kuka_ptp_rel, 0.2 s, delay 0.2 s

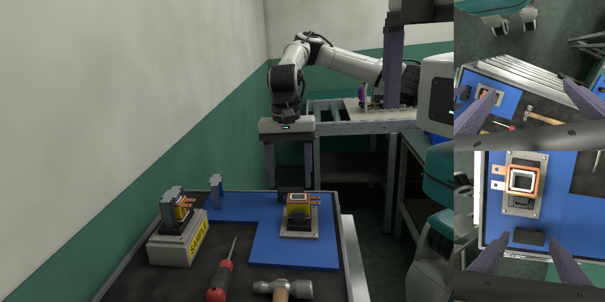R joints 122 45 -116 106 -69 82 -5, 441 -214 55, 0 0 -100, 86 -51 0, 77. L joints 150 22 -111 88 -36 99 -121, 361 91 288, 0 0 -100, 0 100 0, 128. Torso joints 379. Base. Camera 755 446 429, -22 -91 -35, -95 28 -12

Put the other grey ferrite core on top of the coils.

R: PTP_REL {A1 0.21, A2 -0.41, A3 -1.50, A4 0.15, A5 -0.10, A6 -1.40, A7 -0.20}
R: GRIP(56.9)
